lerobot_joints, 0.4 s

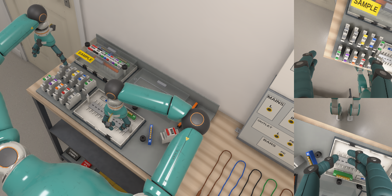R joints 133 45 -77 108 111 -91 -4, 404 2 111, -4 -2 -100, -10 99 -1, 21, tips 0 -20 145, 12 19 147, -12 19 146. L joints 133 81 -87 69 -75 104 -72, 576 401 188, 0 0 -100, 0 -100 0, 126, tips 0 75 145, 12 -74 147, -12 -74 147. Torso joints 351. Base. Camera -137 -274 1126, 57 17 -80, 35 -93 6
{"right_j1.pos": 132.8, "right_j2.pos": 45.3, "right_j3.pos": -76.6, "right_j4.pos": 108.0, "right_j5.pos": 110.7, "right_j6.pos": -90.7, "right_j7.pos": -3.6, "right_grip.pos": 17, "right_thumb_x.pos": 0.0, "right_thumb_y.pos": -19.7, "right_thumb_z.pos": 145.2, "right_index_x.pos": 11.5, "right_index_y.pos": 18.8, "right_index_z.pos": 146.6, "right_middle_x.pos": -11.5, "right_middle_y.pos": 18.7, "right_middle_z.pos": 146.1, "left_j1.pos": 133.1, "left_j2.pos": 81.1, "left_j3.pos": -86.7, "left_j4.pos": 69.5, "left_j5.pos": -74.7, "left_j6.pos": 103.8, "left_j7.pos": -72.1, "left_grip.pos": 100, "left_thumb_x.pos": 0.0, "left_thumb_y.pos": 75.1, "left_thumb_z.pos": 145.4, "left_index_x.pos": 11.5, "left_index_y.pos": -74.1, "left_index_z.pos": 146.5, "left_middle_x.pos": -11.5, "left_middle_y.pos": -74.1, "left_middle_z.pos": 146.5, "t1.pos": 351.0, "forward.pos": 0.0, "left.pos": 0.0, "turn_left.pos": 0.0}

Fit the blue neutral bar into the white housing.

{"right_j1.pos": 136.9, "right_j2.pos": 49.0, "right_j3.pos": -81.2, "right_j4.pos": 108.3, "right_j5.pos": 112.7, "right_j6.pos": -90.2, "right_j7.pos": 28.5, "right_grip.pos": 17, "right_thumb_x.pos": 0.0, "right_thumb_y.pos": -20.3, "right_thumb_z.pos": 145.0, "right_index_x.pos": 11.5, "right_index_y.pos": 19.0, "right_index_z.pos": 146.5, "right_middle_x.pos": -11.5, "right_middle_y.pos": 19.0, "right_middle_z.pos": 146.1, "left_j1.pos": 133.1, "left_j2.pos": 81.1, "left_j3.pos": -86.7, "left_j4.pos": 69.4, "left_j5.pos": -74.7, "left_j6.pos": 103.8, "left_j7.pos": -72.1, "left_grip.pos": 100, "left_thumb_x.pos": 0.0, "left_thumb_y.pos": 75.1, "left_thumb_z.pos": 145.4, "left_index_x.pos": 11.5, "left_index_y.pos": -74.1, "left_index_z.pos": 146.5, "left_middle_x.pos": -11.5, "left_middle_y.pos": -74.1, "left_middle_z.pos": 146.5, "t1.pos": 350.4, "forward.pos": -0.1, "left.pos": 0.0, "turn_left.pos": 0.0}
